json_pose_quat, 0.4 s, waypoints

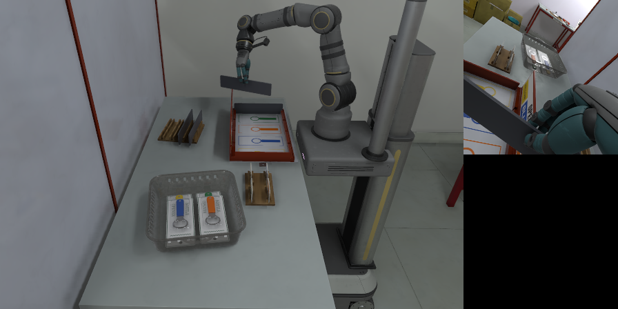R 393 -100 201, -15 13 -98, 43 90 6, 0, tips 13 32 104, 20 45 106, 5 45 105. Base. Camera 433 1209 731, 1 -83 -55, -100 -1 0
{"arm": {"position": [0.393, -0.100, 0.201], "rotation": [0.086, -0.218, -0.971, -0.049], "gripper": 0.000, "thumb": [0.013, 0.032, 0.104], "index": [0.020, 0.045, 0.106], "middle": [0.005, 0.045, 0.105]}, "base": [0.000, 0.000, 0.000]}

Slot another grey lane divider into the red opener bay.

{"arm": {"position": [0.323, -0.120, 0.151], "rotation": [0.098, -0.030, -0.994, -0.030], "thumb": [0.014, 0.040, 0.101], "index": [0.019, 0.041, 0.104], "middle": [0.005, 0.042, 0.104]}}
